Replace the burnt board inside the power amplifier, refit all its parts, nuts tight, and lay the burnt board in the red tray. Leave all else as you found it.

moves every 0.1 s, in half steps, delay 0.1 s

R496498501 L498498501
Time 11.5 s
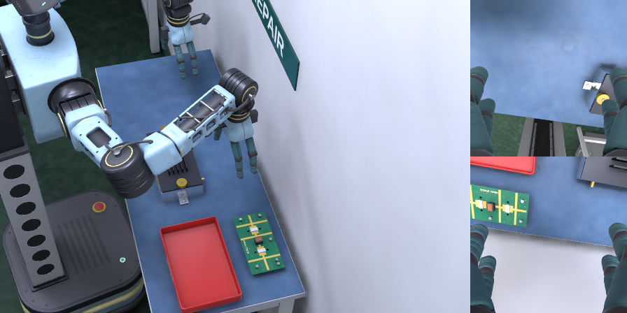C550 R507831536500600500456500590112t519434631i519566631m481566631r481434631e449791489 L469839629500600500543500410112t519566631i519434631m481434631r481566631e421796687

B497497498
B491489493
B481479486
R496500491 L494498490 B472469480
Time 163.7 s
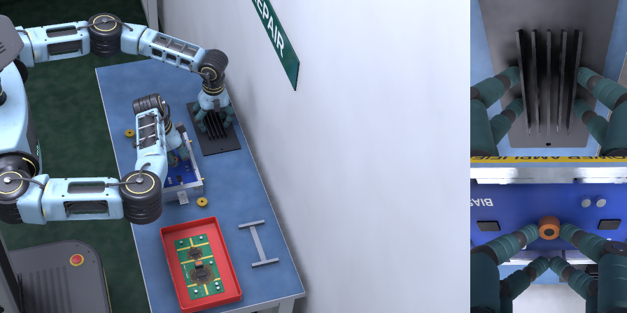C550 R471874568531595510472499596017t518484631i519517631m481508628r481493628e455812486 L493881608500600500596500527048t519532631i519468631m481468631r481532631e419818627

Lr500491499
Li500508499m500508499
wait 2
Rt500504499i499493498 Lt500493499i500512498m500511498r500488498
Rt500501500i500498500r500501500 Lt500488497i500520495m500520495r500480495
Rt500499500i500501500m500501500r500499500 Lt500484496i500525493m500525493r500474493
Rt500497500i500504500m500504500r500496500
R498500500t500495500i500506500m500507501r500492501
Rt500493500i500506500m500510502r500489502 Li500525493
Ri500506500m500509502r500490502
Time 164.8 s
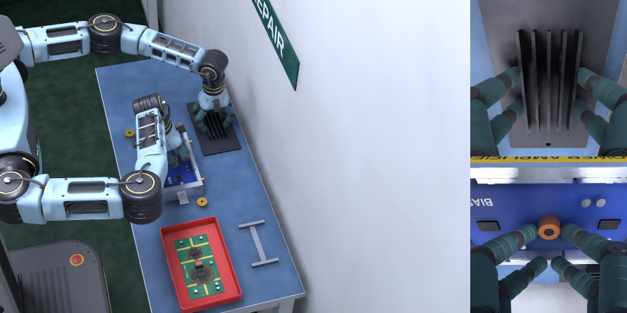C550 R471874568531595510472499596022t518481631i519520631m481511629r481489629e455812487 L493881608500600500596500527045t519531630i519469631m481470631r481531631e419818627

Rt500495500m500507502r500493502
Ri500503499m500505501r500495501 L496496499
R498498500i500501499 L496490499
R499494498i500498499 L496480499
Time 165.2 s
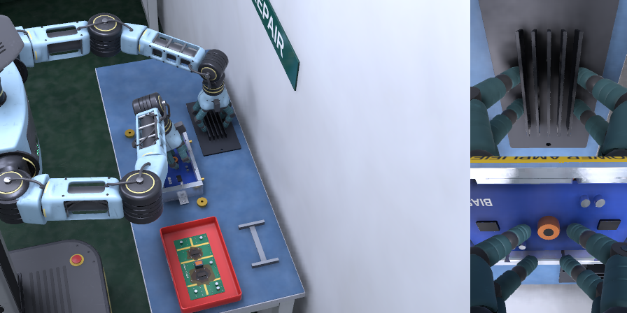C550 R471874568531595510472499596034t518475631i519525631m481520631r481480631e455812487 L493881608500600500596500527045t519531630i519469631m481470631r481531631e419818627

R499484498t501500499i500497500 L493460494
R498470493500504500500t501502500 L489444487
R497448485500512502500t500503500e499474496 L477428468
R499428469499526506500t500499500i500503500m500505500r500496500e498464483 L465424448
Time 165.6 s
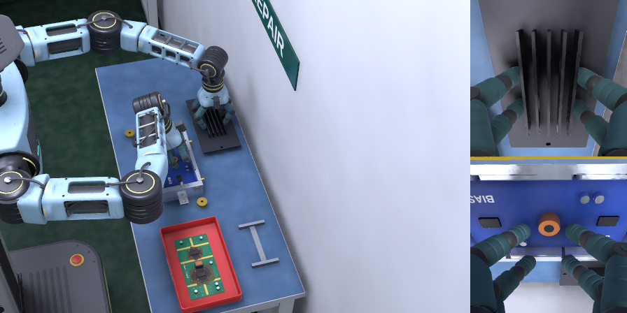C550 R471872568531595509473499596032t519475631i519523631m481522631r481478631e455811486 L493877607500600500596500527045t519531630i519469631m481470631r481531631e419816628

R502418439498550510500e496460472 L453430431
R505420411498574516500e495468453 L446440419
R507436384501594521500r500498500e492480432 L440452409
R509454368503606523500e487490417 L437462404
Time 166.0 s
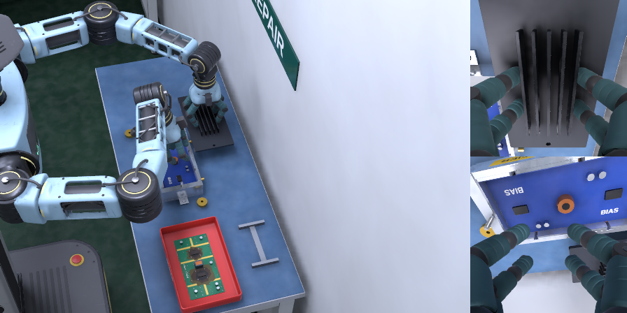C550 R472860560528596502496499600035t519475631i519526631m481526631r481475631e454805482 L487866598501600500596499527045t519531630i519469631m481470631r481531631e417811631

R510476358506614524500e480498403 L435472402
R510490356509616523500 L436478400
R511504354511618521500 L435486402
R510514358514614518500 L438494409
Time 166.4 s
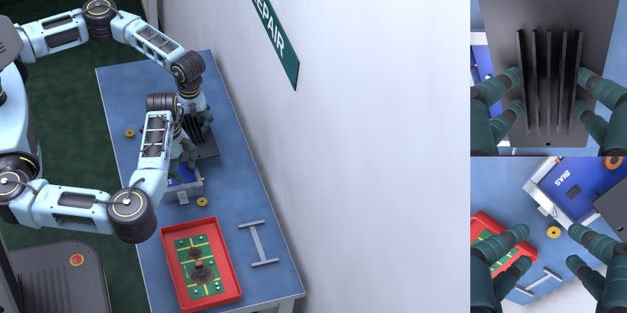C550 R473854538513599493553498584036t519474631i519526631m481526631r481474631e451804466 L477861582501600501596499527045t519531630i519469631m481470631r481531631e417808631

R507522370515604514500 L447504421
R504528392514586510500 L459512439
R501530428509558506500 L474516463
R499530463503532503500 L485518484
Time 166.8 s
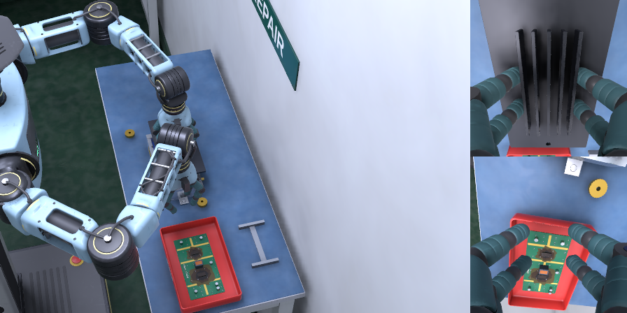C550 R474857516502600498592499540036t519474631i519526631m481526631r481474631e442808447 L468861569501600501596499527045t519531630i519469631m481470631r481531631e419808627

R499520487
R498510500500504500500
hold
hold
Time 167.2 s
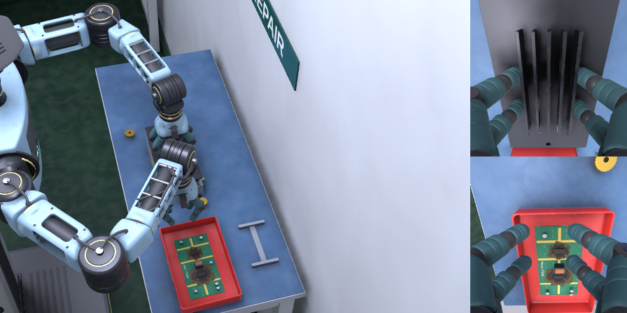C550 R475861512500600500596500526036t519474631i519526631m481526631r481474631e440810443 L467864567500600500596500527045t519531630i519469631m481470631r481531631e419809627

hold
L498498500500502502500
L500500502
L500502502
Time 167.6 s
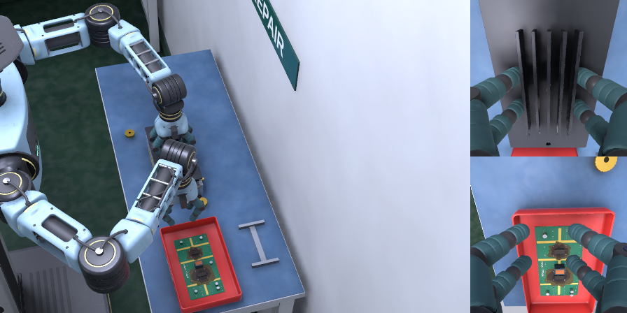C550 R474862512500600500596500526036t519474631i519526631m481526631r481474631e439810443 L467864566500600500596500526045t519531630i519469631m481470631r481531631e419809627

L500504502
L498508501
L498508501
L496510501
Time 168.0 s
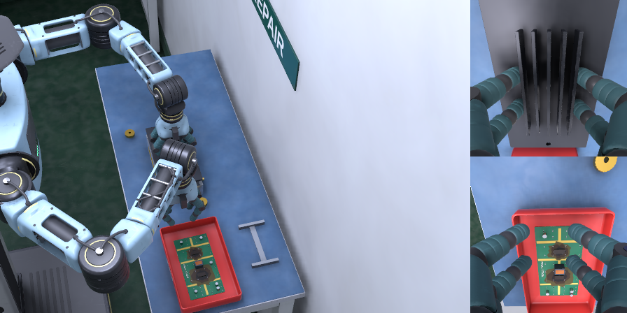C550 R474862512500600500596500526036t519474631i519526631m481526631r481474631e440810443 L467866567499600500597501526045t519531630i519469631m481470631r481531631e419810626

L498510501
L498510501
L498508501
L496508499
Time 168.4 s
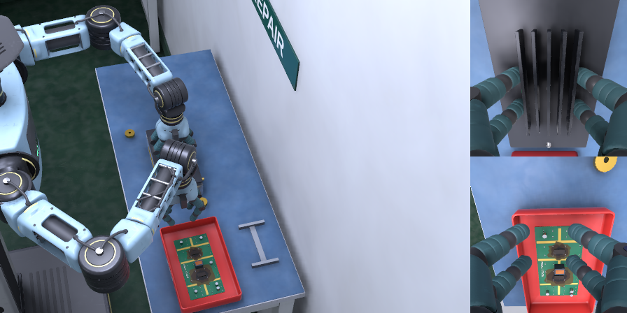C550 R474862512500600500596500526036t519474631i519526631m481526631r481474631e440810443 L467868567499600500597501526045t519531630i519469631m481470631r481531631e419811626

L496508499
L498510501
L498510501
L498508501
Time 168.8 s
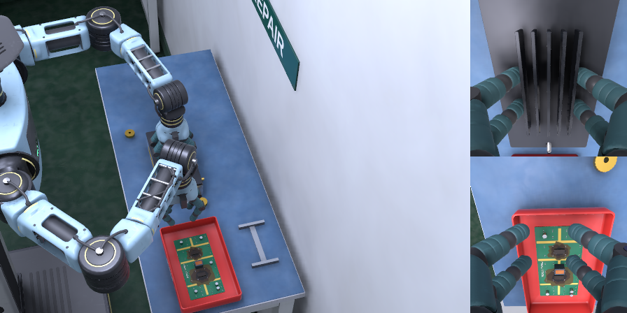C550 R474862512500600500596500526036t519474631i519526631m481526631r481474631e440810443 L467870566499600500597501526045t519531630i519469631m481470631r481531631e419812626

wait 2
Lt500486497i500524493r500476493
R500500502 Lt500493499i500512498m500512498r500488498
R501500504 Lt500501500i500499500m500499500r500501500
R504502509 Lt500502500i500498500m500498500r500502500
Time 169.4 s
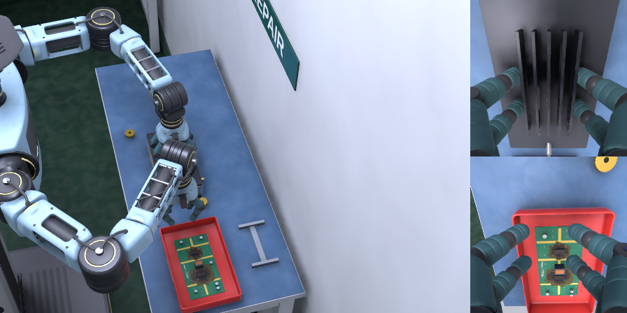C550 R474862512500600500596500526036t519474631i519526631m481526631r481474631e440810443 L467871566500600500597500526046t519531630i519469631m481469631r481531631e419813626

R507504514 L498496501t500504500i500496500m500496500r500504500
R511508521 L498486501t500506500i500494500m500494500r500505500
R514510526 L498474501r500505500
R519514531 L495454503r500503500
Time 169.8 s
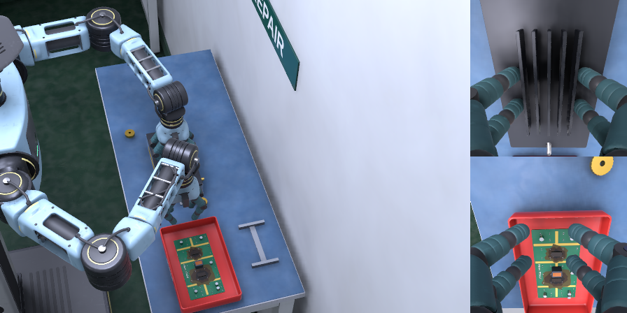C550 R476862513500600500596500526036t519474631i519526631m481526631r481474631e441811445 L467870566499600500597501526054t519535630i519465631m481465631r481535631e419812626

R522516536 L490440508t500493501i500506500m500507500r500494500
R525520541e525500541 L474442524t500498501i500503500m500503500r500497500
R528524546 L454456544t500493500i500512499m500512499r500488499
R529526548 L430482567t500495500i500505500m500505500r500495500
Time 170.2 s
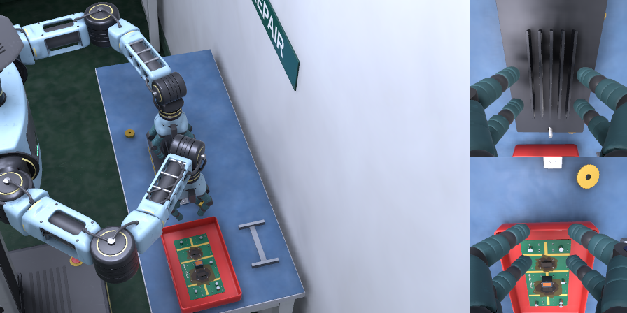C550 R480865519500600500596500526036t519474631i519526631m481526631r481474631e445811451 L466862567500600500597500526052t519534631i519466631m481466631r481534631e419809628

R529526550 L411504586t500495500i500505500m500505500r500495500
R528526546 L401524595t500495500i500503500m500503500r500497500
R525524541 L398536597t500494499i500509498m500509498r500492499
R519526531 L399546595500498502500t500498500i500502500m500502500r500498500e405516594
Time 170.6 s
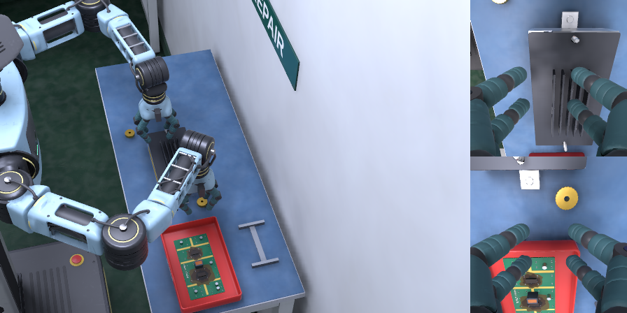C550 R485870526500600500596500526036t519474631i519526631m481526631r481474631e449812459 L454861580501600500597500526041t519528631i519472631m481472631r481528631e410808643

R515524524 L404552592t500494498i500509498m500509498r500491498
R509524514 L412556582t500501501i500498501m500497501r500502501
R504520507 L426554568t500501501
R500516502 L448548545
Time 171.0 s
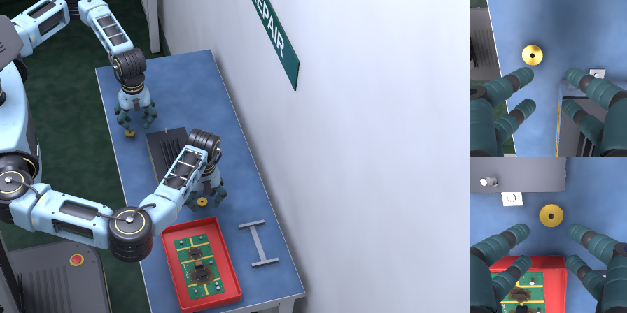C550 R488873531500600500596500526036t519474631i519526631m481526631r481474631e451814464 L440868593501600499596499527029t519523630i519478630m481479630r481522630e394811657

R500512500 L472540524502500500500t500501500
L487526509m500499500
hold
R498500500
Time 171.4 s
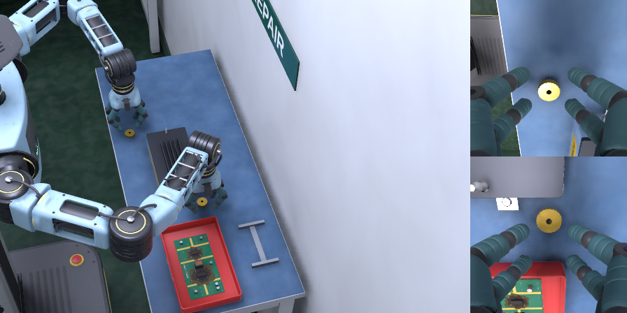C550 R488876531500600500596500526036t519474631i519526631m481526631r481474631e451815465 L433875601500600500596500527035t519526631i519475631m481474631r481526631e387814662

hold
hold
R498500501 L498502500
R498504501 L498506501
R498514501 L498516501
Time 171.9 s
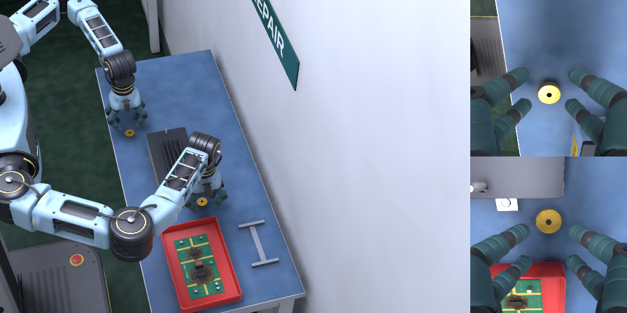C550 R488877531500600500596500526036t519474631i519526631m481526631r481474631e451815465 L432877601500600500596500527036t519526631i519475631m481474631r481526631e386814662

R498524501 L498524500
R498528501 L498528500
R498524500t500505500i500495500m500494500r500506500 L500524500t500494500i500506500m500506500r500494500
R498516500t500511500i500489500m500488500r500512500 L500516500500500500500t500488500i500512500m500512500r500488500
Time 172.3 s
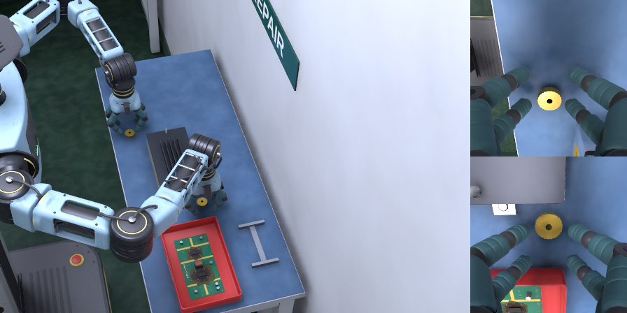C550 R488880532500600500596500526036t519474631i519526631m481526631r481474631e451817465 L432880601500600500596500527036t519526631i519475631m481474631r481526631e387816662

R496508499t500511500i500489500m500488500r500512500 L498510500t500488500m500512500r500488500
Rt500501500i500498500m500498500r500502500 Lt500497499i500505499m500505499r500495499
R498502500t500502499i500494498m500496498r500503498 Lt500498498i500506497m500508496r500491496
Rt500505497i500488495m500492496r500508496 Lt500496497i500510495m500513494r500486494
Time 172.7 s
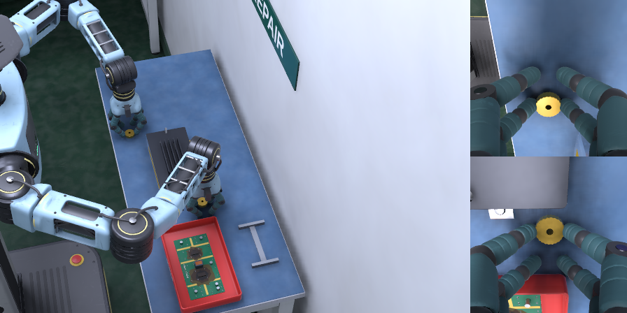C550 R488882532500600500596500526023t519482631i519521632m481516631r481484631e451818465 L432882601500600500596500527014t519515631i519485631m481481632r481519632e387816662

Rt500508497i500486495m500489495r500511495 Lm500514494r500486494
Rt500510497i500485495m500490496r500511496
Rr500506498 Li500502499m500513495
Rm500497499
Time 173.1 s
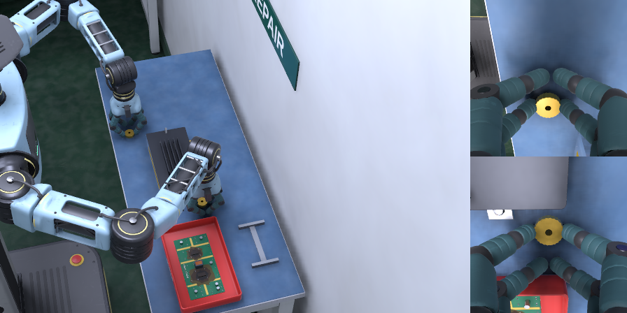C550 R488882532500600500596500526021t519482630i519519630m481508627r481493627e451818465 L432882601500600500596500527002t519511628i519494627m481481630r481518631e387817662

hold
R499496498 L498496500
R499488498 L498488500
R498474500500496500500e503484505 L500476498500496500500
R495450503500486500500 L508456494500484500500
R490432508500470500500 L515442489500464500500
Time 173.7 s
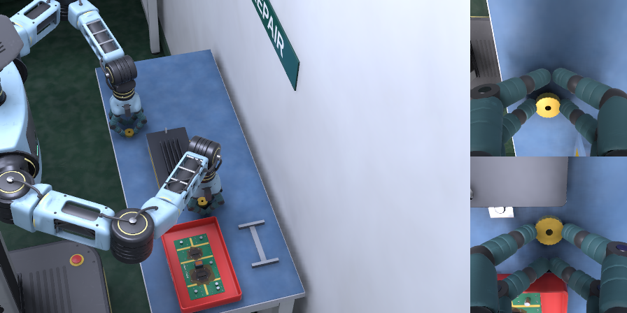C550 R488881532500600500596500527021t519482630i519519631m481507627r481493627e451817465 L432881601500600500596500527001t519511628i519494626m481481630r481518631e387816662

R484424515500442500500 L529436482500436500500
R481426520500416500500 L541438477500414500500
R477438527500396500500e503488511 L550446473500396500500e548476471
R474448531500384500500e505478522 L555452470500386500500
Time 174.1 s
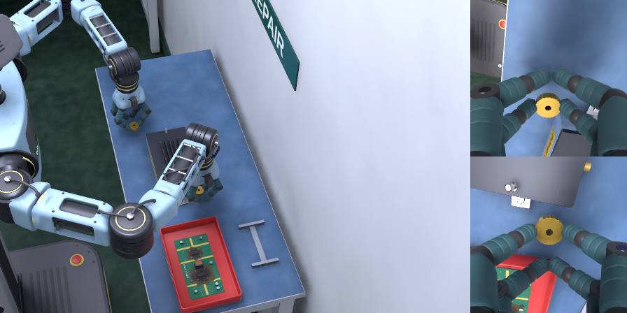C550 R487870534500600500586500551021t519482630i519519631m481507627r481493627e451812465 L436872599500600500584500554001t519511628i519494626m481481630r481518631e390813660

R472462532500376500500e506482524 L555460468500380500500
R472472532500372500500e505482522 L556466466500378498500
R470482532500370500500 L556474466500376498500
R470490532500376500500 L555480468500380498500
